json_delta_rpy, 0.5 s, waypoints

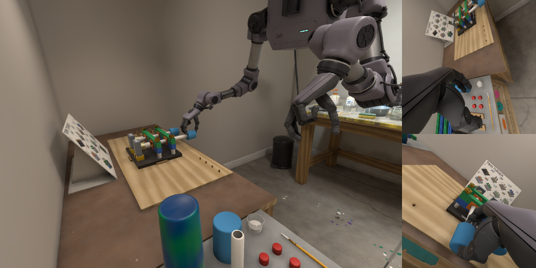R 414 -385 113, 9 0 -100, 100 -1 9, 49, tips 15 15 124, 23 79 126, 5 79 125, -12 43 56, -28 40 50. L 450 343 298, 4 38 -93, -52 80 30, 65, tips 15 -7 125, 24 -86 125, 5 -87 125, -11 -40 66, -27 -37 60. Base. Camera 931 581 466, -49 -81 -32, -84 53 -5

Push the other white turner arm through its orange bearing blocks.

{"right": {"position": {"x": 43.0, "y": 0.2, "z": 0.0}, "rotation": {"roll": 0.0, "pitch": -0.1, "yaw": 0.0}, "grip": 0.36, "thumb": {"thumb_x": 3.1, "thumb_y": 30.9, "thumb_z": -8.0}, "index": {"index_x": -1.0, "index_y": -15.3, "index_z": -2.3}, "middle": {"middle_x": 0.0, "middle_y": -16.1, "middle_z": -4.2}, "ring": {"ring_x": 0.1, "ring_y": 0.1, "ring_z": 0.0}, "little": {"little_x": 0.4, "little_y": -0.7, "little_z": 0.5}}, "left": {"position": {"x": 0.3, "y": 0.2, "z": -0.1}, "thumb": {"thumb_x": 0.1, "thumb_y": 0.0, "thumb_z": -0.1}, "index": {"index_x": 0.4, "index_y": 0.2, "index_z": 0.3}, "middle": {"middle_x": 0.0, "middle_y": -0.6, "middle_z": 0.1}, "ring": {"ring_x": 0.1, "ring_y": 0.0, "ring_z": -0.7}, "little": {"little_x": -0.1, "little_y": 0.3, "little_z": 0.2}}, "base": {"forward": 0.0, "left": -0.2, "turn_left": 0.0}}
